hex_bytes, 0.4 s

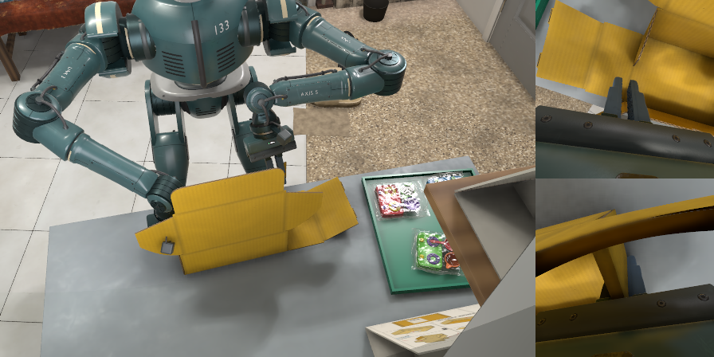R -218 1050 624, 0 100 0, -97 0 -25, 9. L 18 957 749, 21 88 -43, -94 7 -33, 9. Base. Camera 1824, -1 79 62, 100 1 0

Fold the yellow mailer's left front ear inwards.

800800800800800800FF250C7666AE9F250774BFEF800800800
